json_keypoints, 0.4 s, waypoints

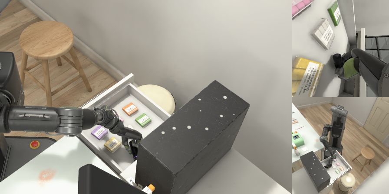R 554 -37 27, 17 -58 -79, 96 28 0, 19, tips 16 33 113, 25 68 113, 7 68 114, -12 46 56, -26 45 51. Camera 496 -925 1497, 6 63 -78, 100 -1 7
{"arm": {"points": [534.1, 32.6, 121.8, 535.5, -43.0, 26.6, 573.2, -32.0, 26.4], "thumb": [15.7, 32.8, 112.5], "index": [24.9, 68.4, 113.5], "middle": [6.6, 68.1, 114.5], "ring": [-12.0, 46.2, 56.1], "little": [-25.5, 45.0, 51.3]}}

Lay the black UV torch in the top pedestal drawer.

{"arm": {"points": [533.7, 31.4, 115.2, 534.7, -44.0, 19.7, 573.4, -32.6, 19.6], "thumb": [15.9, 31.7, 112.6], "index": [25.0, 69.7, 113.5], "middle": [6.5, 69.2, 114.5], "ring": [-12.0, 45.5, 56.0], "little": [-25.3, 45.1, 51.3]}}
